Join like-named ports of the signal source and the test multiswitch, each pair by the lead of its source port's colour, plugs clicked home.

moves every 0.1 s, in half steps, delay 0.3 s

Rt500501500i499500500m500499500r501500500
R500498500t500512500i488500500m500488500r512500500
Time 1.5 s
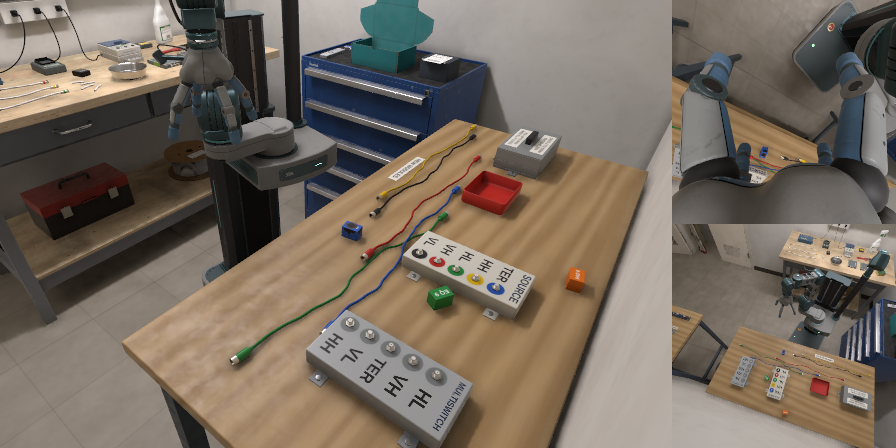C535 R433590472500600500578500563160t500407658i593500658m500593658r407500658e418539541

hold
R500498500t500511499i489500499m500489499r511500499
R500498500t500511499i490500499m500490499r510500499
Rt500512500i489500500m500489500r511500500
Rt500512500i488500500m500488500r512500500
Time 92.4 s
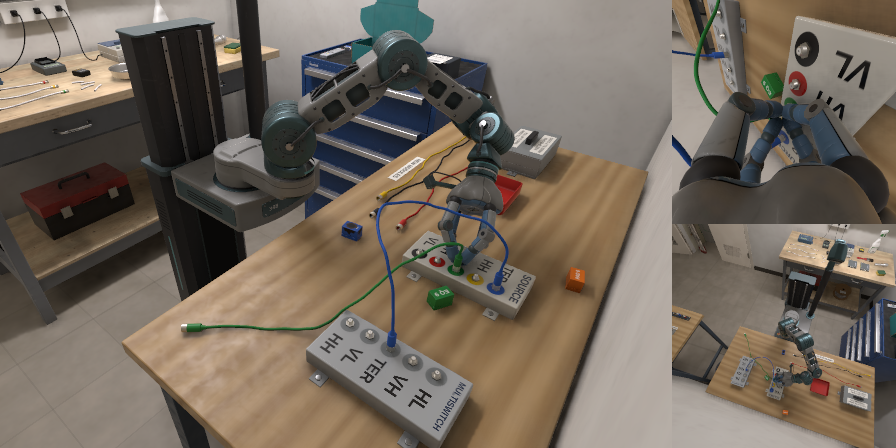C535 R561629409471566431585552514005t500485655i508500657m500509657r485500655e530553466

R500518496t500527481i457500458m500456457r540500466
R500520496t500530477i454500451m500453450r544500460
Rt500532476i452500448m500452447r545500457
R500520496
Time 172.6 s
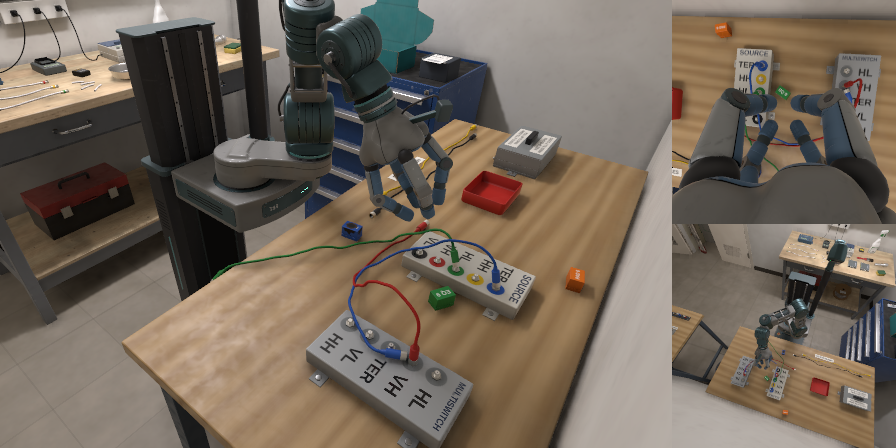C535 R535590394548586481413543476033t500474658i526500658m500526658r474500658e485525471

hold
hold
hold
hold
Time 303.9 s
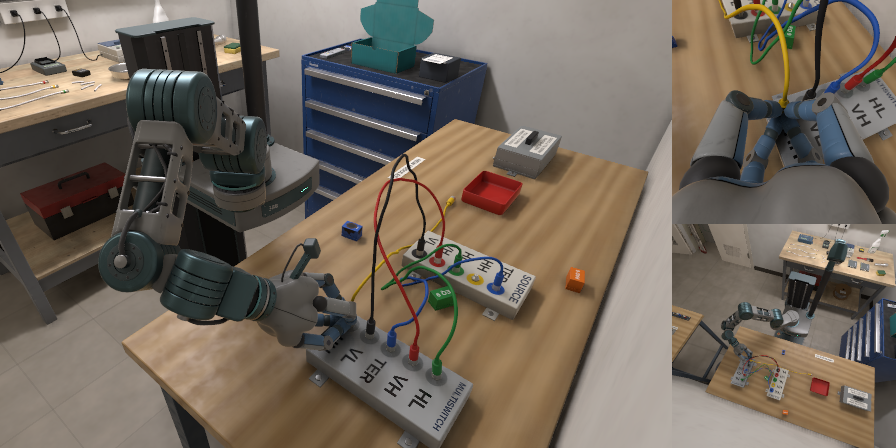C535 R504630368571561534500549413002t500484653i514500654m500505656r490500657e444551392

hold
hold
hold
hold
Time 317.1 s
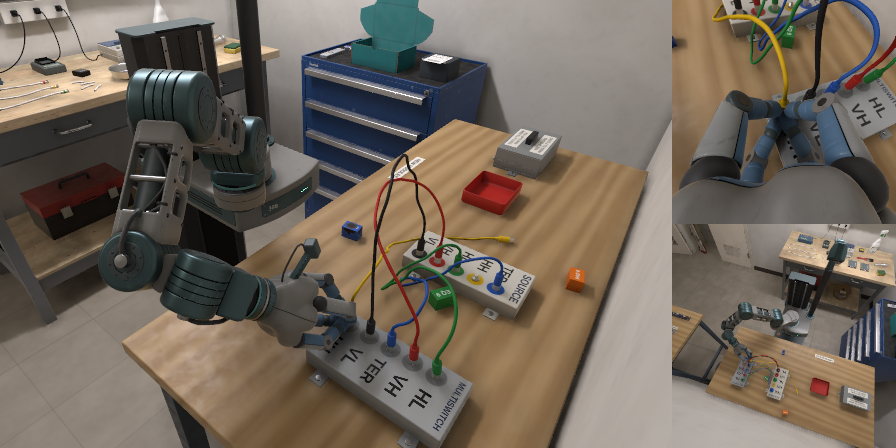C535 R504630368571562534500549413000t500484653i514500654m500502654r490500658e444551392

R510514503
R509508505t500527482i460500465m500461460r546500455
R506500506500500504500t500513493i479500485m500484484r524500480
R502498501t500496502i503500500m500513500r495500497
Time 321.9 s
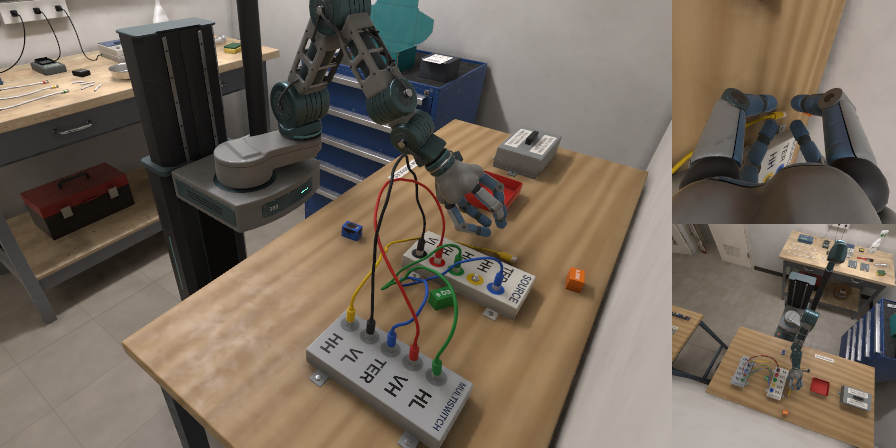C535 R585628438571566475521446419032t500474658i526500658m500526658r474500658e501533485

hold
hold
hold
hold
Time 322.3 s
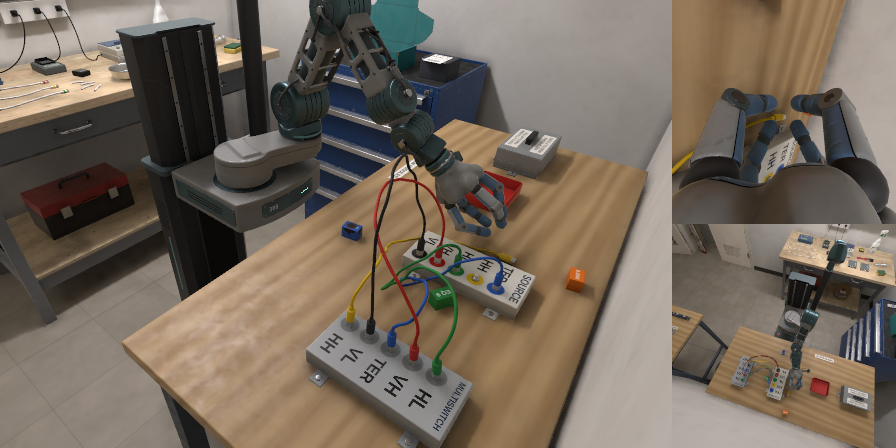C535 R585628438571566475521446419032t500474658i526500658m500526658r474500658e501533485

hold
hold
hold
hold
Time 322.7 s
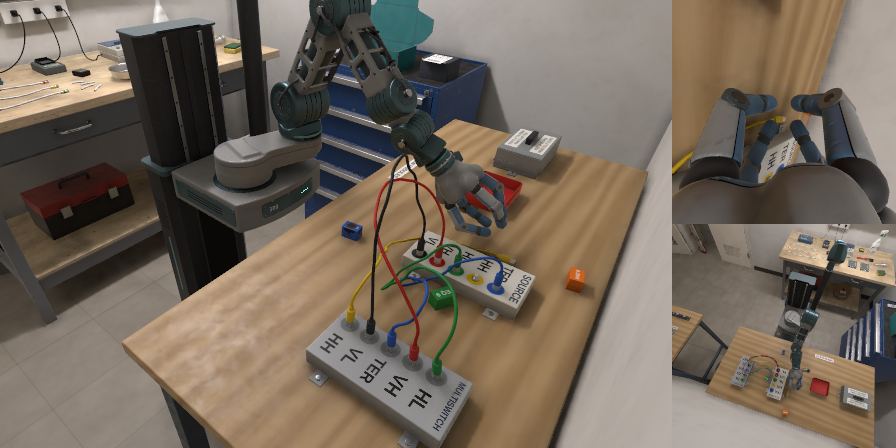C535 R585628438571566475521446419032t500474658i526500658m500526658r474500658e501533485

hold
hold
hold
hold
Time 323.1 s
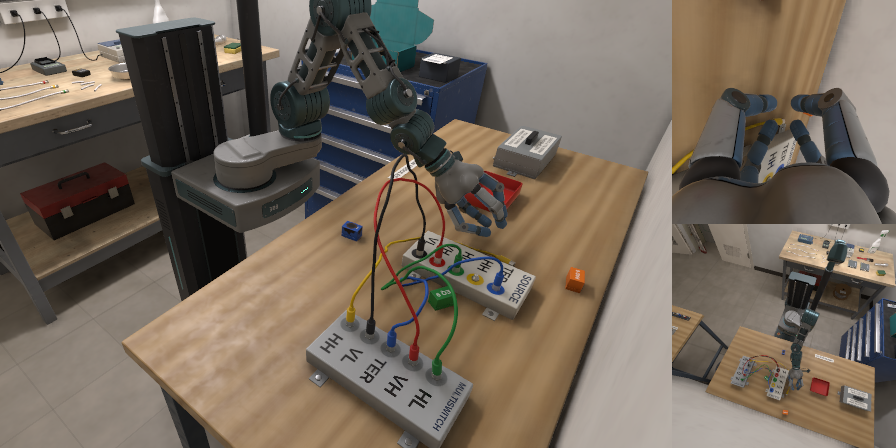C535 R585628438571566475521446419032t500474658i526500658m500526658r474500658e501533485

hold
hold
hold
hold
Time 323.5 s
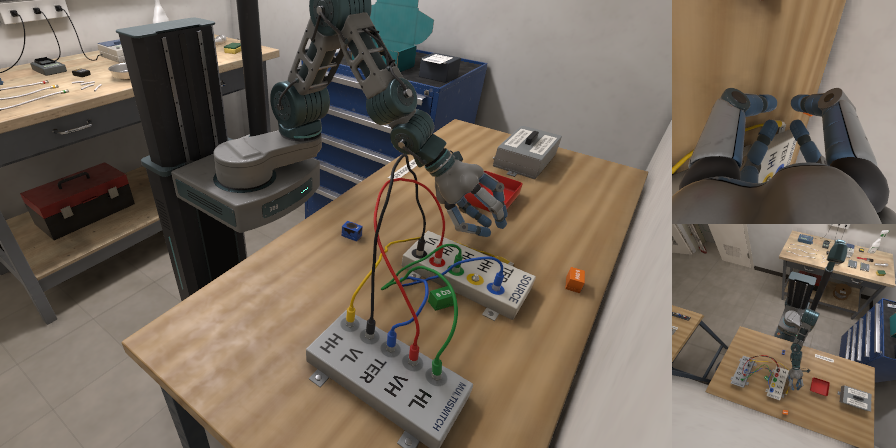C535 R585628438571566475521446419032t500474658i526500658m500526658r474500658e501533485

hold
hold
hold
hold
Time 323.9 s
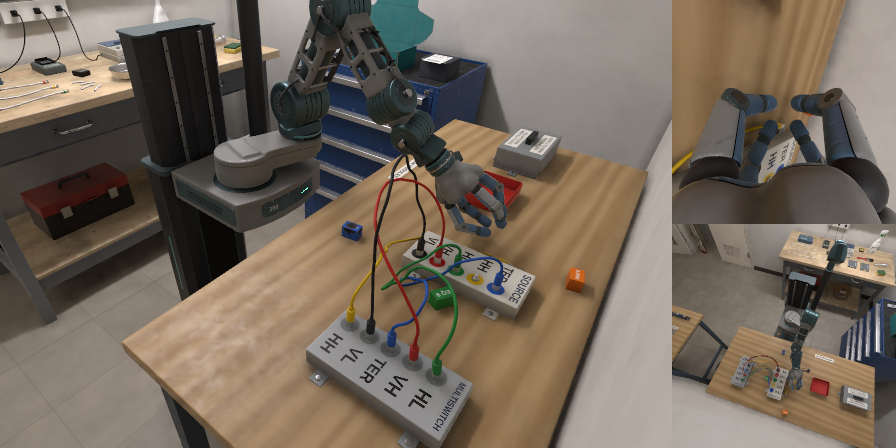C535 R585628438571566475521446419032t500474658i526500658m500526658r474500658e501533485

hold
hold
hold
hold
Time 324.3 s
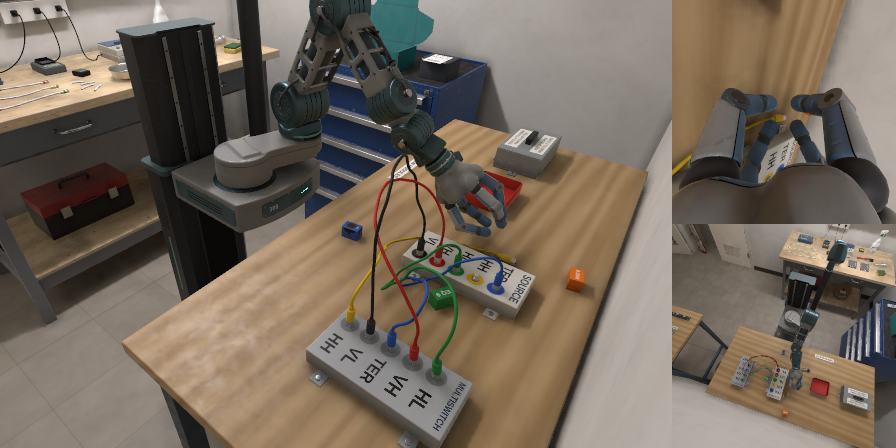C535 R585628438571566475521446419032t500474658i526500658m500526658r474500658e501533485

hold
hold
hold
hold
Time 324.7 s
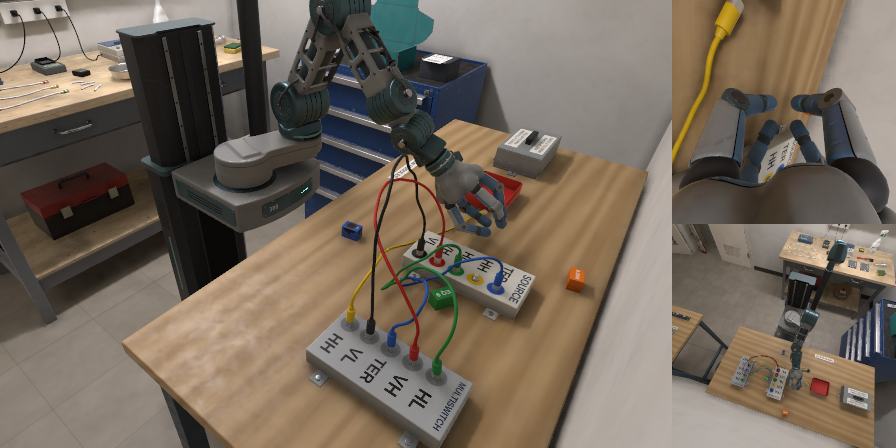C535 R585628438571566475521446419032t500474658i526500658m500526658r474500658e501533485

hold
hold
hold
hold
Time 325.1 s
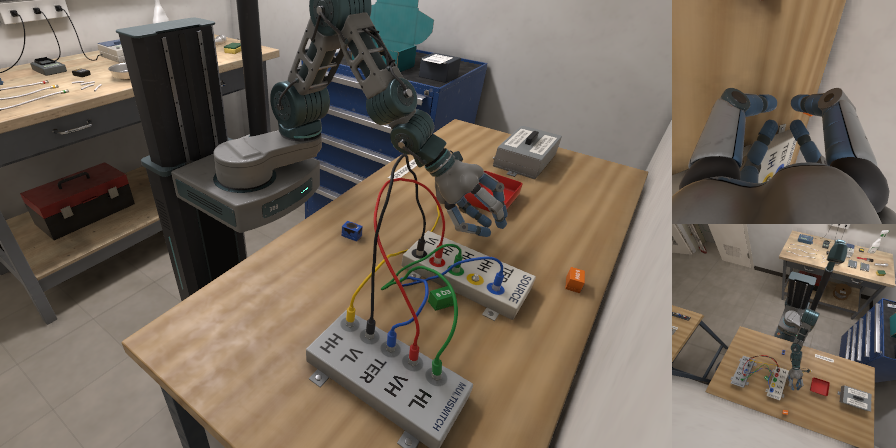C535 R585628438571566475521446419032t500474658i526500658m500526658r474500658e501533485

hold
hold
hold
R499498502500496500500
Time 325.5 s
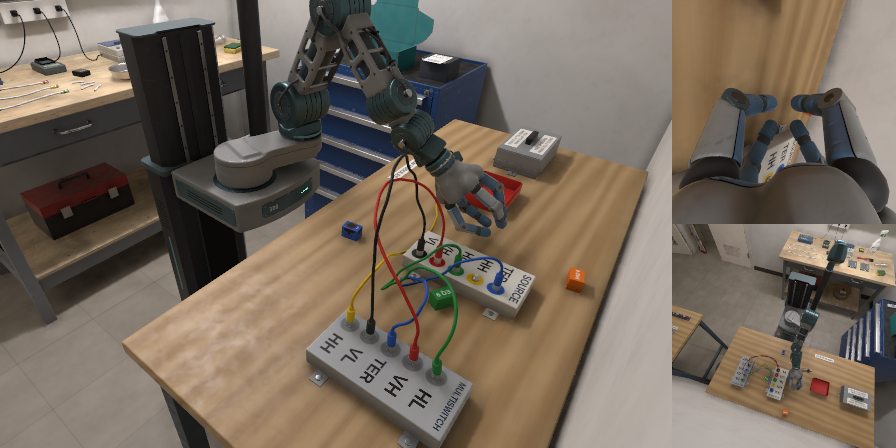C535 R585628438571566475521446419032t500474658i526500658m500526658r474500658e501533485

R496496507500492500500
R490490517500482500500
R486484529499468502500
R479478541501454503500
R474478550501444503500
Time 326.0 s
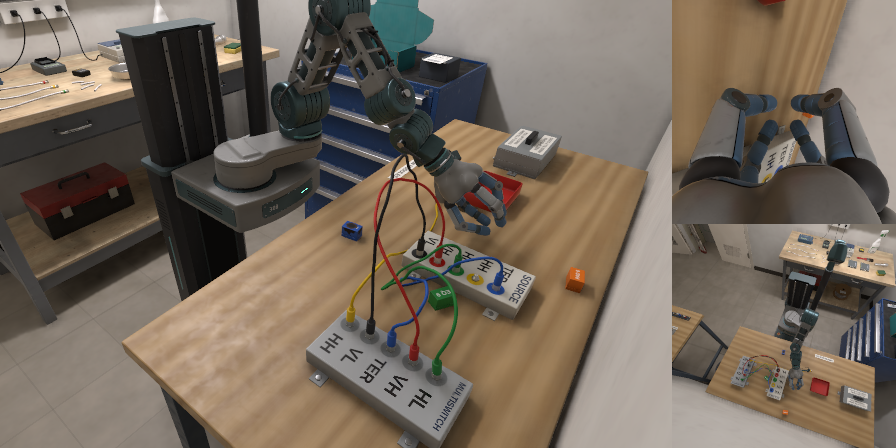C535 R584627440572566479526446420032t500474658i526500658m500526658r474500658e499533484

R472480553501438503500
R472484553499436502500
R470492552501436503500
R470498552501436503500
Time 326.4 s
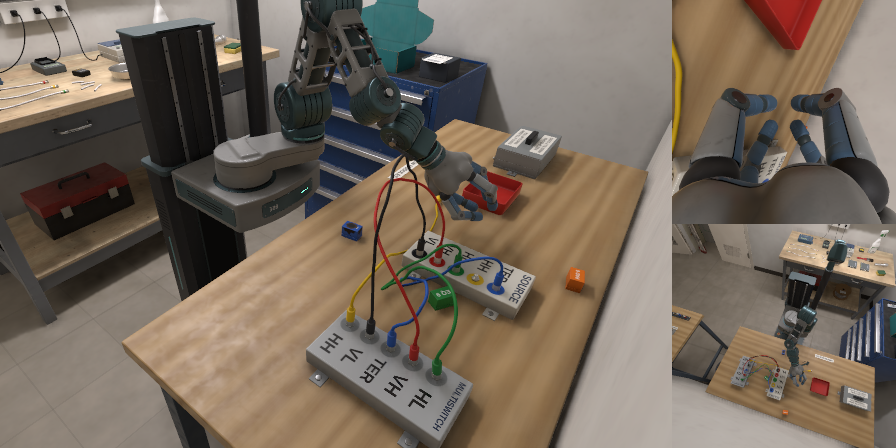C535 R579623450574567506554446435032t500474658i526500658m500526658r474500658e496531480

R470502552500434504500e516518461
R470506552500434504500e521526463
R470512552501436503500e524522461
R471516548501440503500e531524462
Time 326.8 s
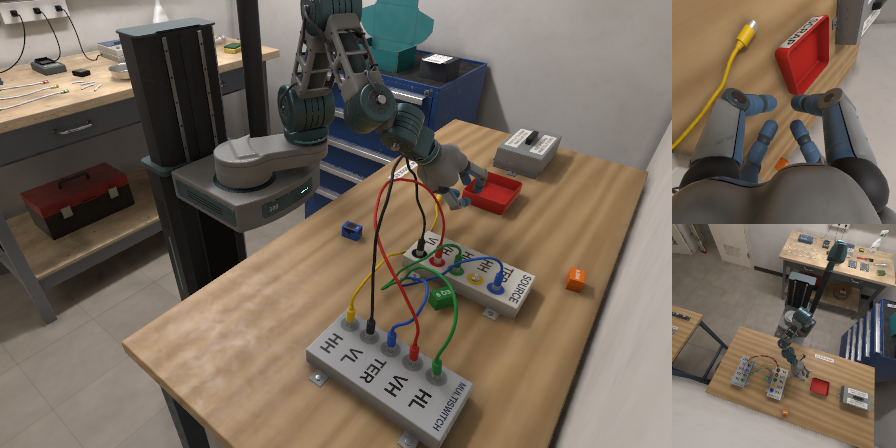C535 R573622462562569537578447466032t500474658i526500658m500526658r474500658e497533473

R474518538501448503500
R479514534499458502500
R487512523499474502500
R494506510501486503500
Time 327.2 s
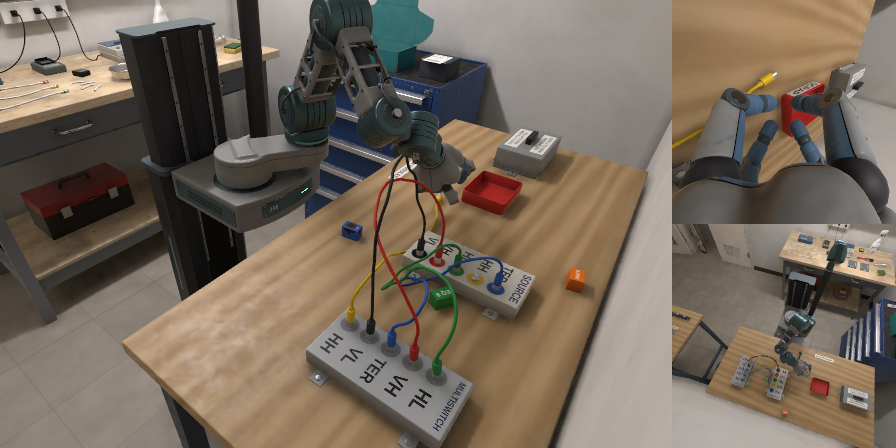C535 R566624472541570559586449502032t500474658i526500658m500526658r474500658e502537466

R497502505
hold
hold
R503516502500498500500
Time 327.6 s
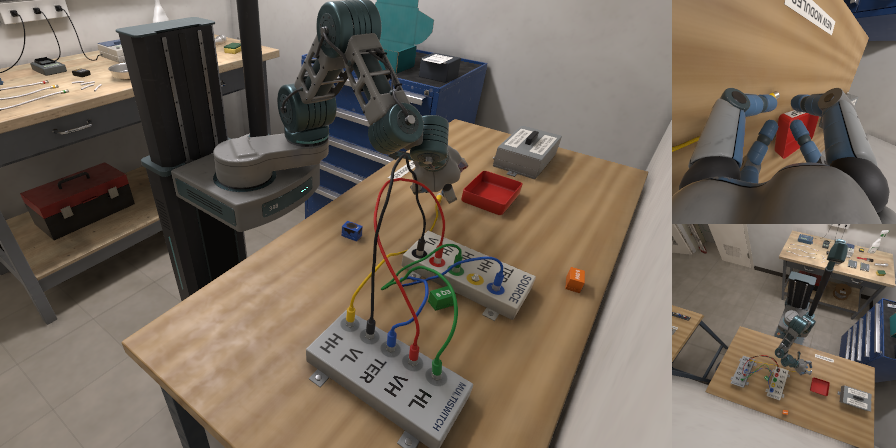C535 R564626475532571563586450513032t500474658i526500658m500526658r474500658e505539464

R506532506500494500500
R511542518
R514540528498496499500
R510530527
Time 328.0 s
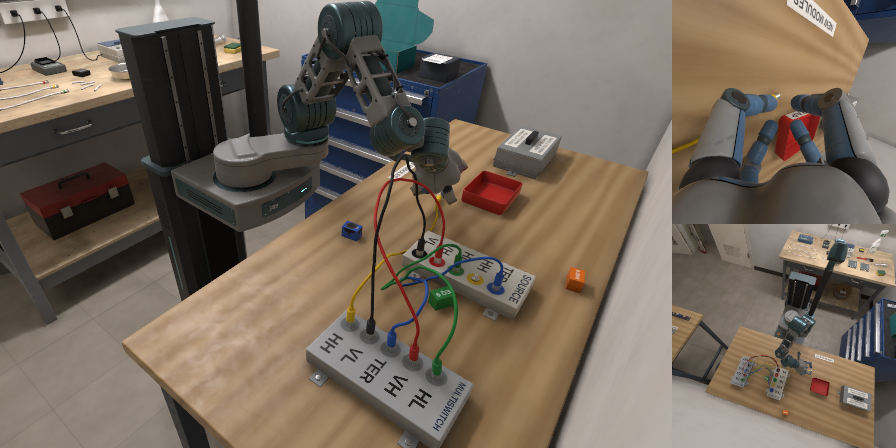C535 R565629476530570564585450515032t500474658i526500658m500526658r474500658e506541463

R506520513
hold
R500502500
hold
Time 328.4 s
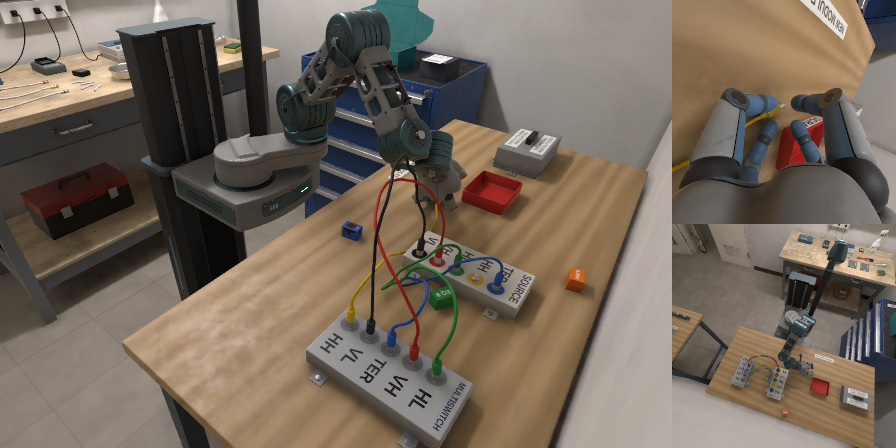C535 R567636480529571564585450517032t500474658i526500658m500526658r474500658e509543464

hold
R500502500t500505500i495500500m500495500r505500500
R500506500
R500506500t500505500i494500500m500495500r505500500
R500506500i494500500m500495500r505500500
R500508500t500499500i494500500m500495500r499500500
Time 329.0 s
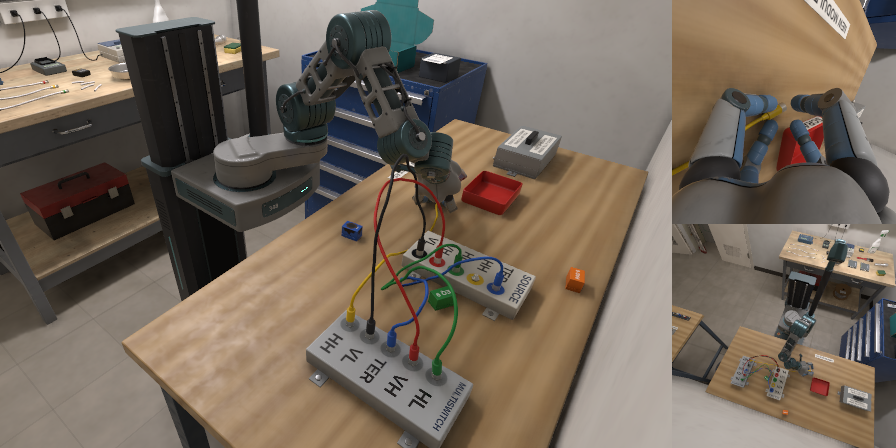C535 R567636480529571564585450517028t500477658i524500658m500524658r476500658e510544464

R500508500t500499500i494500500m500495500
R500510500i494500500m500495500
Ri494500500m500495500
Ri494500500m500495500
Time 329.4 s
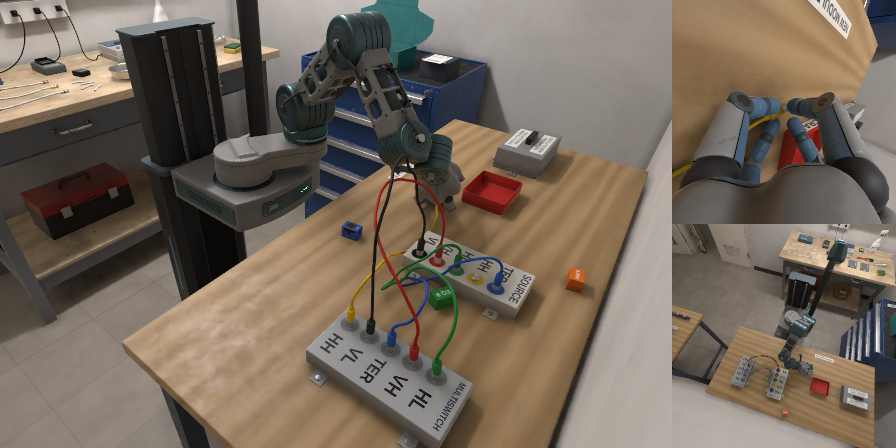C535 R567637480530571564585449517019t500480657i517500658m500518658r480500657e510544464

Ri494500500m500495500
Ri494500500m500494500
Ri495500499m500493499
Rt500506497i486500491m500487492r510500495
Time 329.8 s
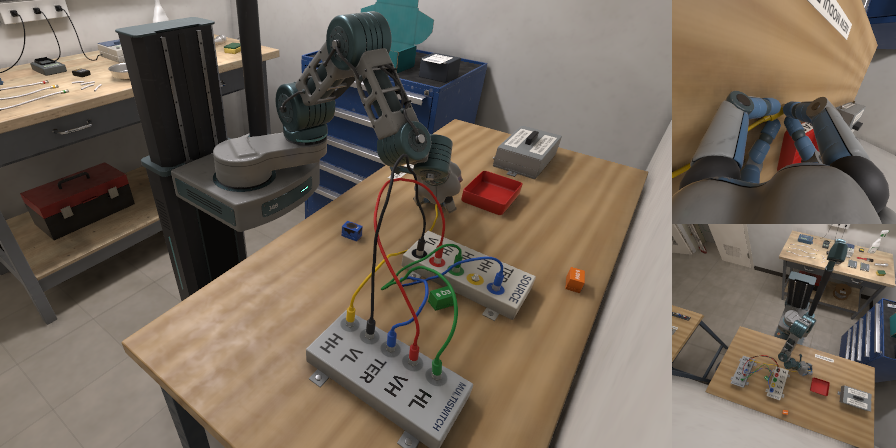C535 R567637481530571564584449517013t500480657i511500658m500513658r480500657e510544464

Rt500521488i465500472m500466473r531500480
Rt500532477i452500450m500452451r546500461
Rt500534475i450500445m500450446r548500456
Rt500532476
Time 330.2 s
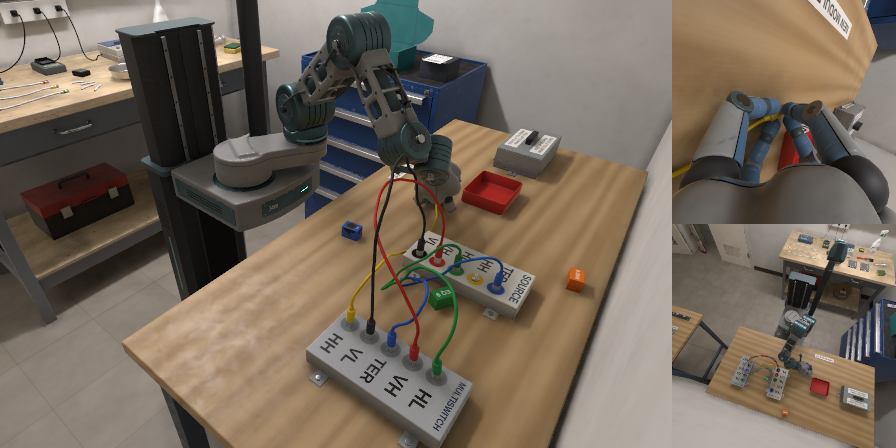C535 R567637480530571564585449517010t500481656i508500658m500510658r481500656e510544464

Ri452500446
R500502500
R498498499497500501500
R497484494488500500500
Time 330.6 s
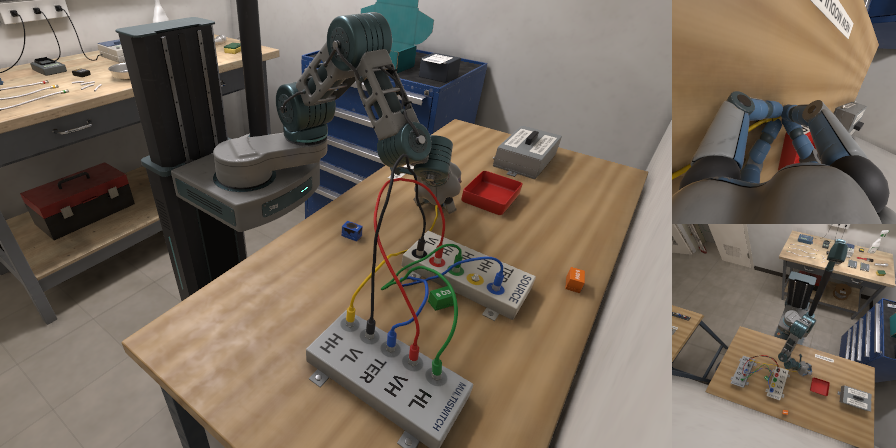C535 R567638480530571564585449517004t500486653i506500657m500509657r482500655e510544464

R495466485475502500500t500528480i454500451m500453451r544500461
R494452478463502500500t500525483i457500458m500456458r539500468
R496442470452504500500t500523485i460500463m500459463r536500473
R500440463445506499500
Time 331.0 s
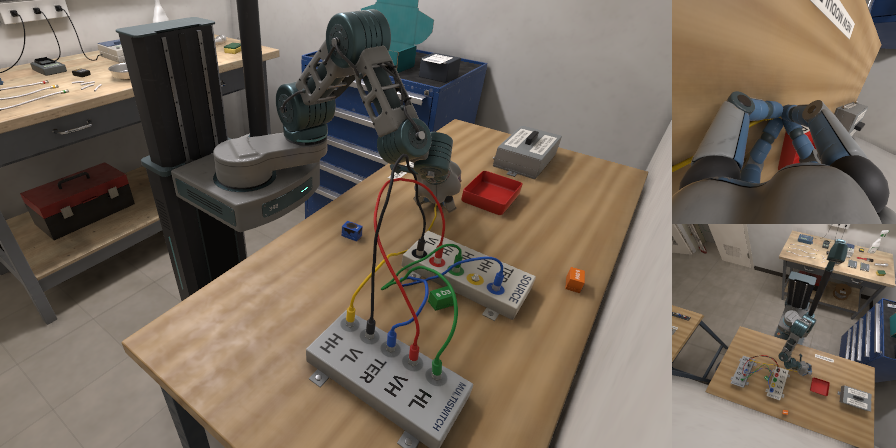C535 R567636479530574560585451519005t500485654i506500657m500509657r485500654e507540469

R504442461440510496500t500526482i456500456m500455456r540500467
R509446457438512495500t500529479i453500450m500452450r543500461
R511450453440512496500t500531477i452500446m500451446r544500458
R514458448443512502500
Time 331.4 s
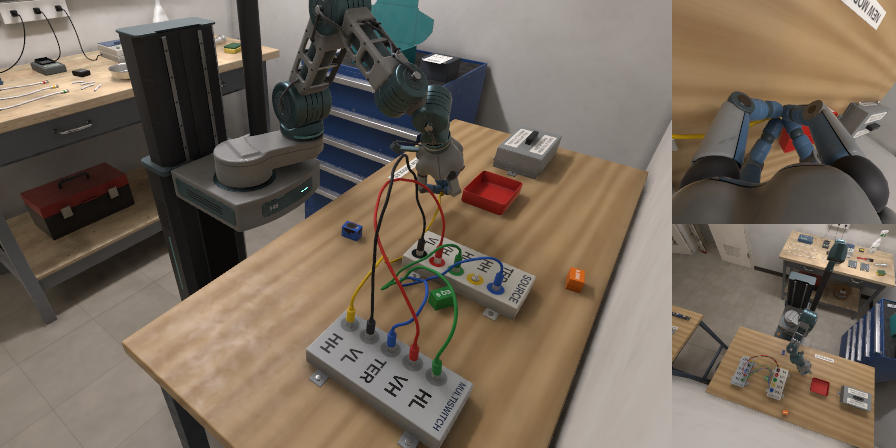C535 R566625472532590530585459532005t500485654i506500657m500509657r485500654e496529490

R516466443448512507500
R519474435452512516500
R519482426454514524500
R522488416455514534500
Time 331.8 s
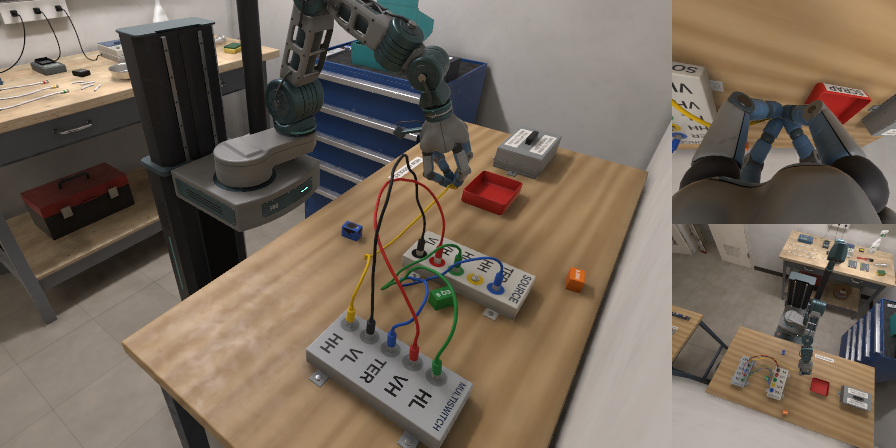C535 R569615461534593490588472539005t500485654i506500657m500509657r485500654e491527504

R525492408454514541500
R524496405456514542500
R518500407459512539500
R512516410468508540500
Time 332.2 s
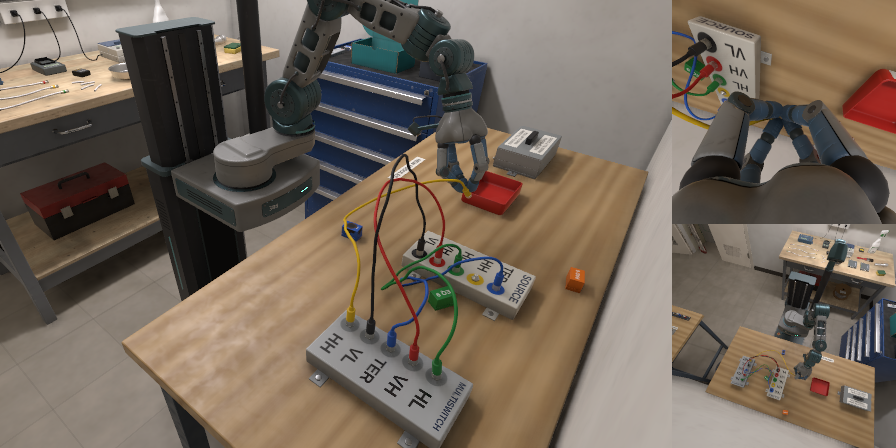C535 R572611444514590458593502536005t500485654i506500657m500509657r485500654e507533502

R507542414476506542500
R501560418484504537500e593592442
R490564421489500528500
R479548428495500518500t500529479i454500451m500453451r542500462
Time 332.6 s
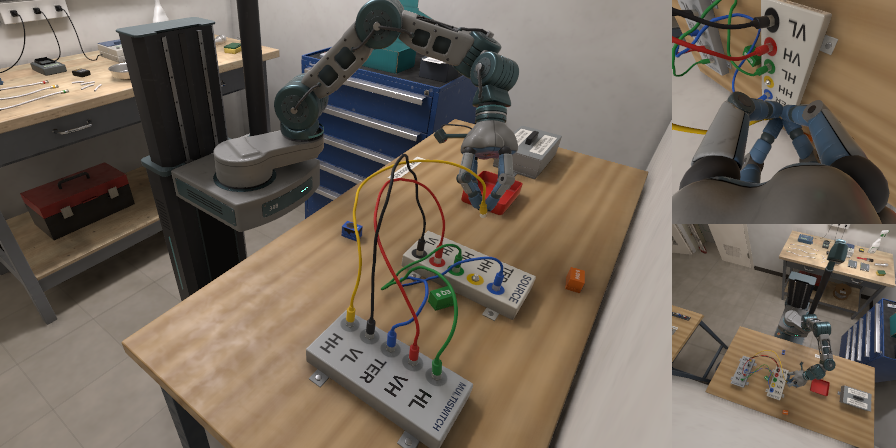C535 R575612424487577437590536525005t500485654i506500657m500509657r485500654e531548492

R471528438i454500450m500452450r543500461
R476514454t500525483i458500459m500457459r538500469
R484504475t500523485i460500463m500459463r535500472
R493500492i461500464m500460464r535500473
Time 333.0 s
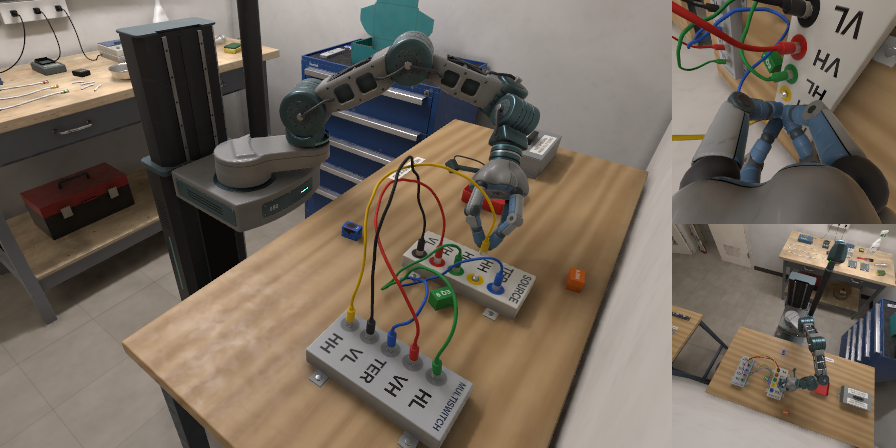C535 R572623408473569433582553521005t500485654i506500657m500509657r485500654e539557482

R498500496t500521487i462500466m500461466r533500475
hold
hold
hold
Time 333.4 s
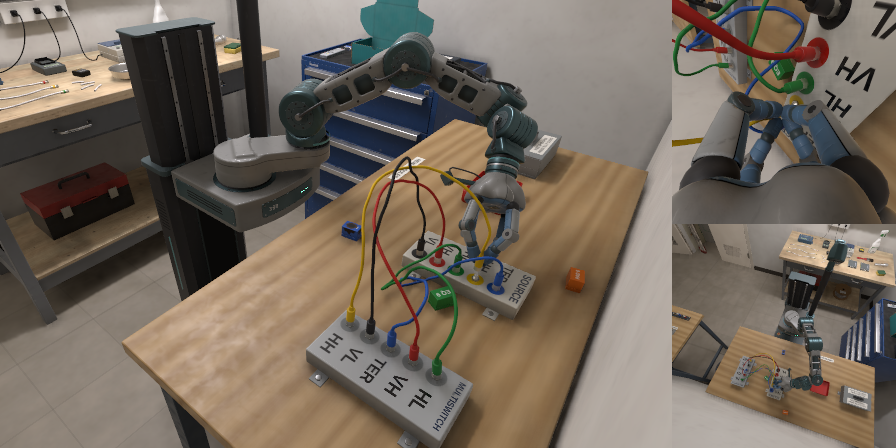C535 R569624404473569433582553521005t500485654i506500657m500509657r485500654e538556481

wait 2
R501506498498500499500
R502518497494502499500
R502526497494504499500
R503526499
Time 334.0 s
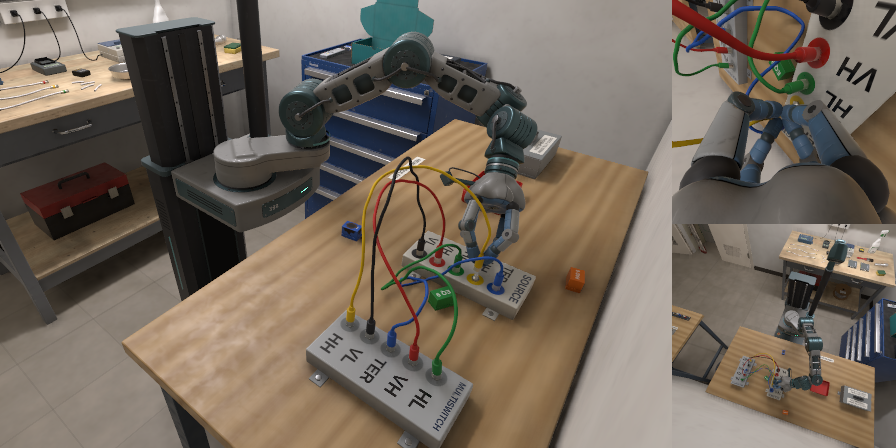C535 R569625403473569432582552521006t500485654i506500657m500510657r485500654e538556481

R501520498
R500516500t500523485i460500463m500459463r536500472
R501518498t500527482i456500457m500455457r539500467
R501520498t500530479i453500450m500452450r543500461
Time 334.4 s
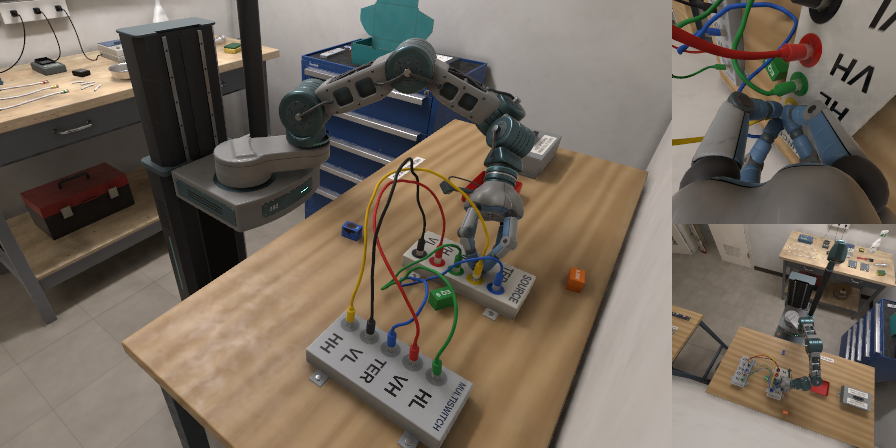C535 R569628403473567431583552518006t500485654i506500657m500510657r485500654e539559481

R501522498t500531477i452500447m500451447r544500458
R501522498
R501522498
R499522497
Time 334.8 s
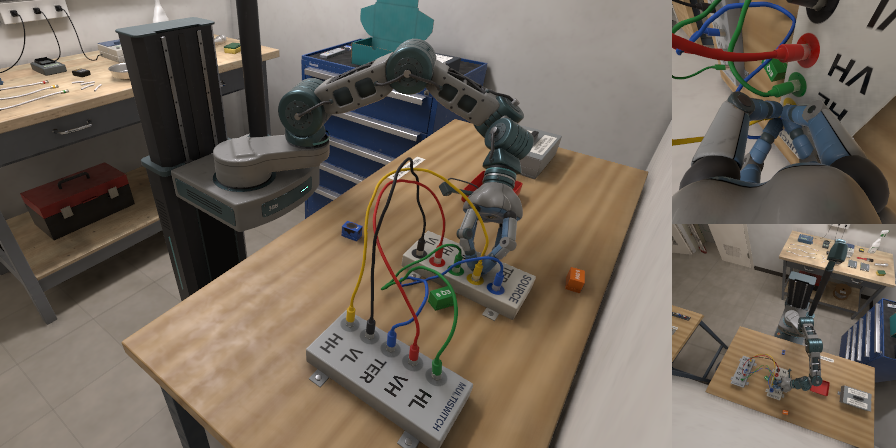C535 R569629403473566430583552517005t500485654i506500657m500509657r485500654e540560481

R499522497503500502500
hold
hold
hold
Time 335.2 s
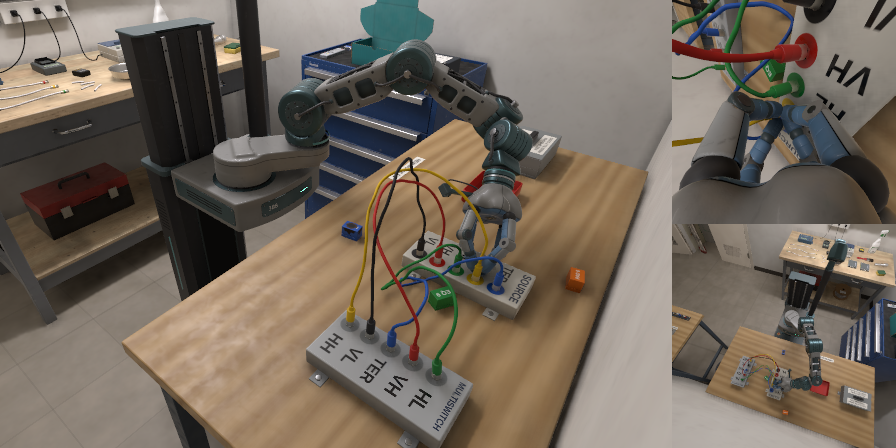C535 R569630403473565429583553516005t500485654i506500656m500509657r485500654e540561481

R500512496507498499500
R500504496510498499500t500526482i459500458m500457457r539500467
R500500496513500498500t500512493i482500483m500479482r521500487
R500498496513500498500t500496502i510500499m500506498r498500501
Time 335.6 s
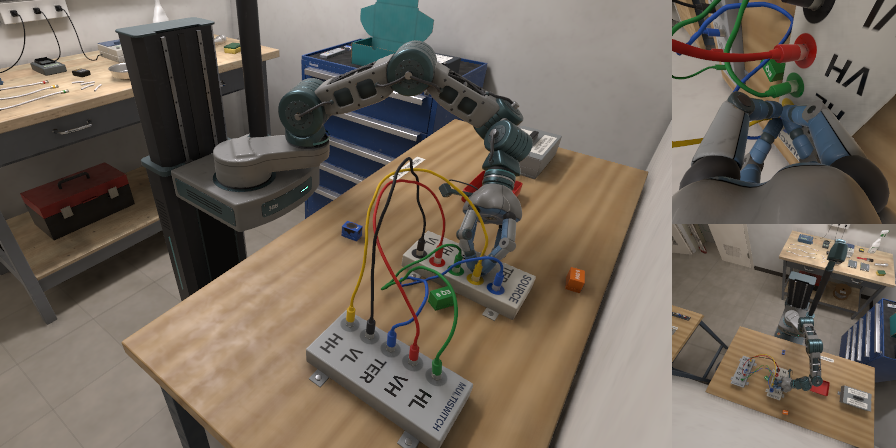C535 R569630403472565429583553517005t500485654i506500656m500509657r485500654e540560481

R501498498511500497500t500492504i517500502m500513501r492500504
R500498500509500496500t500491504r490500504
R500498500t500492503i510500502r491500503
R504498505r493500502
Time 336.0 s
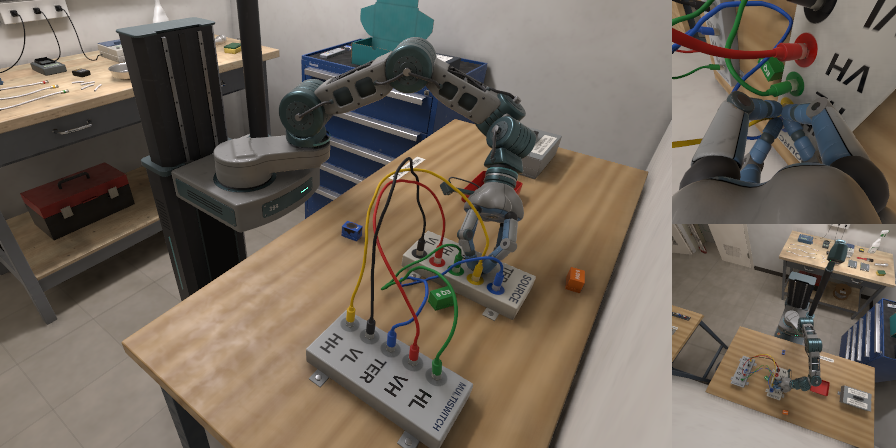C535 R570629404474571434584551521014t500482656i513500655m500515656r483500655e539558480

R511496520503500499500t500499500i503500500m500503500r499500500
R518490533504498498500t500502499i503500500m500503500r502500499
R521474544505494498500i501500500
R523460552508490498500
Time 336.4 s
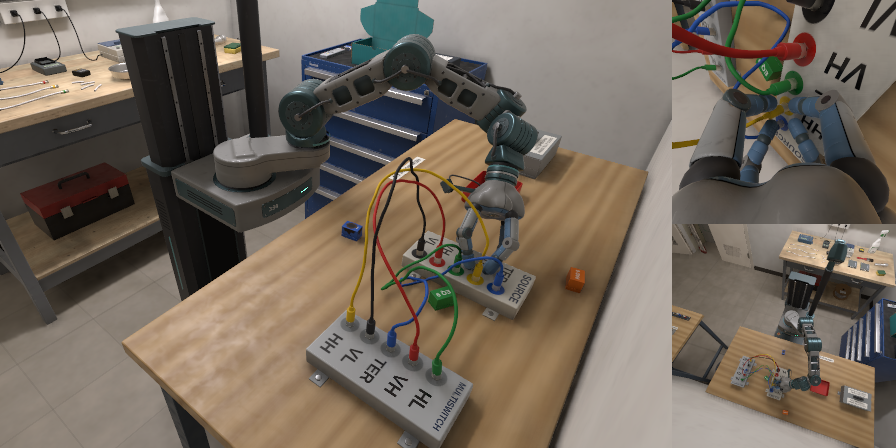C535 R571629405474573436584549522029t500474658i522500657m500522657r474500658e538557480

R520446553511482497500t500501500m500499500r501500500
R514438552512476495500m500499500
R508432551514472496500
R504434550514470496500e444448535
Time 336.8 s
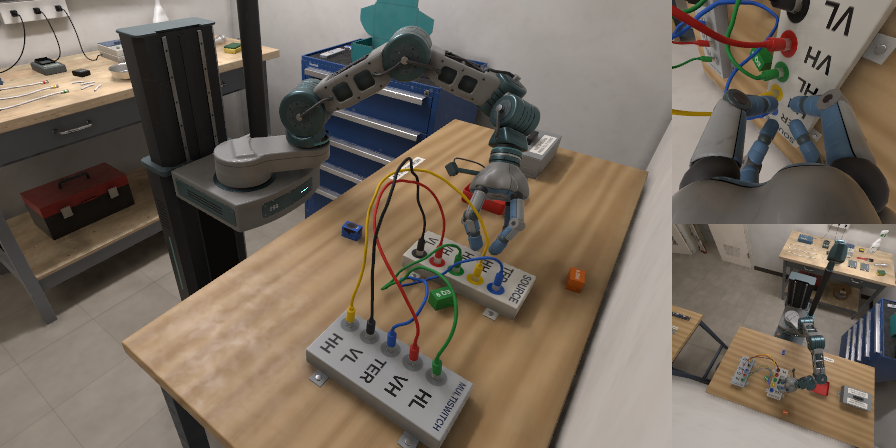C535 R575621415481577439583546531028t500476657i524500657m500524657r476500657e535551486

R499434546514470499500
R495436545514470499500
R494446535512474500500
R491458527510480499500
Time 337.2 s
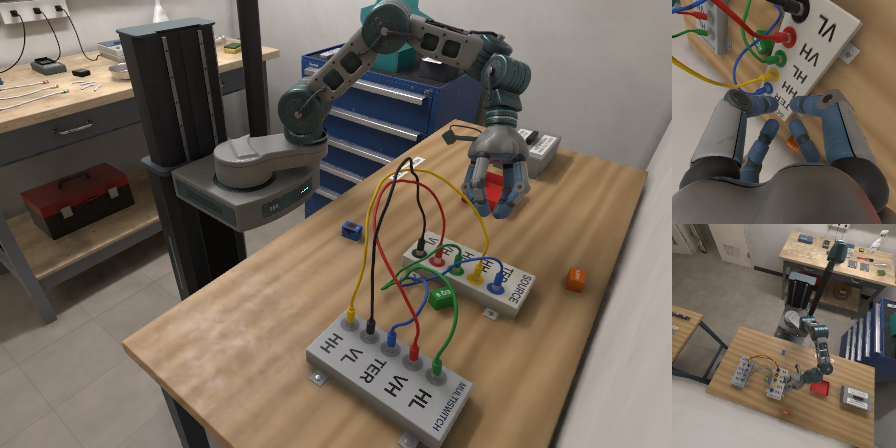C535 R577608426495582444575540552027t500477658i523500657m500523657r477500657e523540493

R495474518507488499500
R498488508503494499500
hold
R500498500
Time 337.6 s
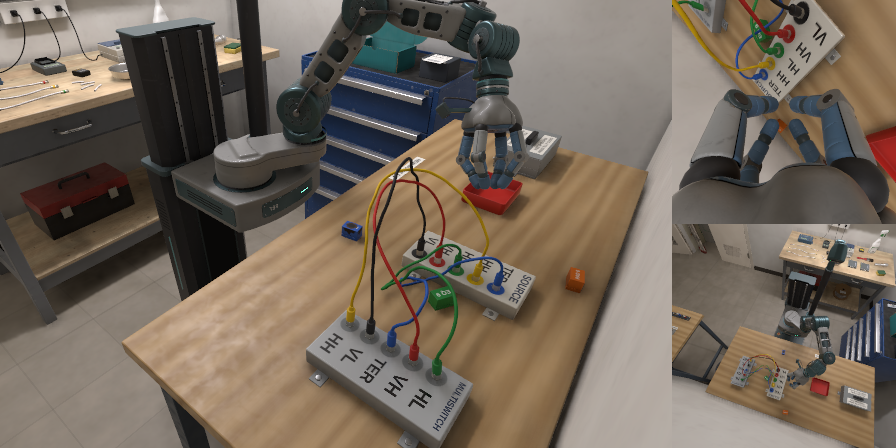C535 R576598433504586449567535566027t500477658i523500657m500523657r477500657e514533496

hold
hold
hold
hold
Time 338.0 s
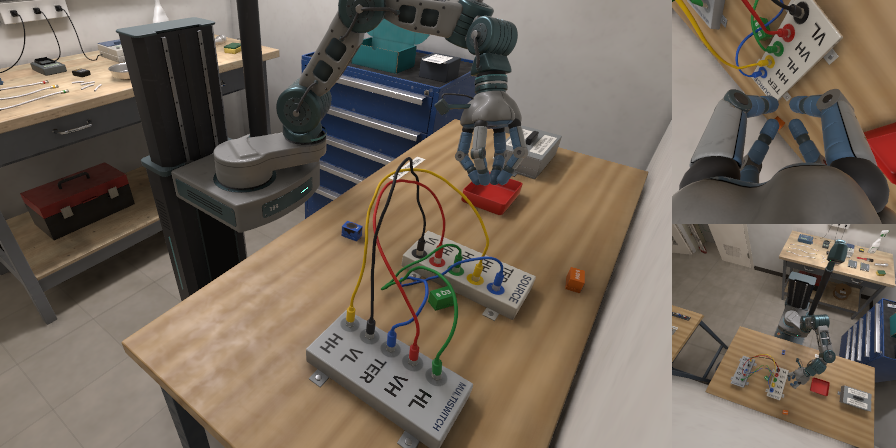C535 R576598433504586450566535566027t500477658i523500657m500523657r477500657e514533496

hold
hold
hold
hold
